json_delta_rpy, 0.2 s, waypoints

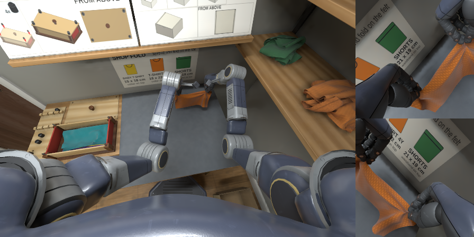R 629 -177 144, 0 0 -100, 91 42 0, 0, tips 15 38 125, 21 49 125, 7 49 126, -13 47 122, -27 49 109. L 601 -6 143, 0 0 -100, -99 13 0, 0, tips 14 -45 123, 22 -52 126, 5 -48 126, -13 -47 122, -27 -49 109. Base. Head 0 60. Camera 101 -1 724, 50 0 -87, 0 -100 0

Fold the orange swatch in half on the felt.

{"right": {"position": {"x": -25.0, "y": 18.9, "z": 7.9}, "rotation": {"roll": 0.0, "pitch": 0.1, "yaw": -0.4}, "thumb": {"thumb_x": 4.6, "thumb_y": 37.8, "thumb_z": -20.5}, "index": {"index_x": -1.9, "index_y": -17.5, "index_z": -8.4}, "middle": {"middle_x": -2.6, "middle_y": -11.5, "middle_z": -6.4}, "ring": {"ring_x": 0.0, "ring_y": 0.7, "ring_z": -0.1}, "little": {"little_x": 0.1, "little_y": 0.0, "little_z": 0.0}}, "left": {"position": {"x": -24.4, "y": 19.6, "z": 8.1}, "rotation": {"roll": 0.0, "pitch": -1.4, "yaw": -0.5}, "thumb": {"thumb_x": 5.7, "thumb_y": -31.6, "thumb_z": -18.2}, "index": {"index_x": -3.1, "index_y": 21.7, "index_z": -10.6}, "middle": {"middle_x": -0.1, "middle_y": 12.0, "middle_z": -7.2}, "ring": {"ring_x": 0.0, "ring_y": -0.4, "ring_z": 0.0}}, "base": {"forward": -0.2, "left": 0.2, "turn_left": 0.0}}
